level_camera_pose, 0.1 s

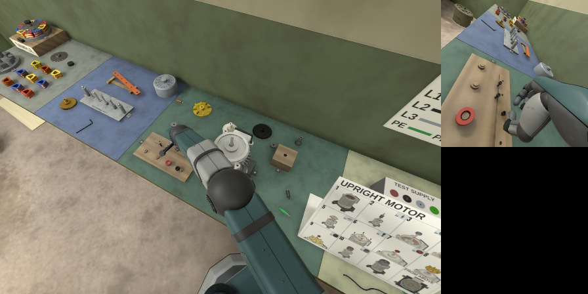R -209 775 494, 0 100 0, -51 0 86, 6, tips 18 32 106, 18 62 108, 6 43 74. Base. Head 58 58. Camera 1609, 0 85 53, 100 0 0
R448694373500600500449500586006t500500500i500500500m500500500 B500500500 E500500

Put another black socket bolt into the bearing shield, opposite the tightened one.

R448695373500600500449500586006i500499500m500500499
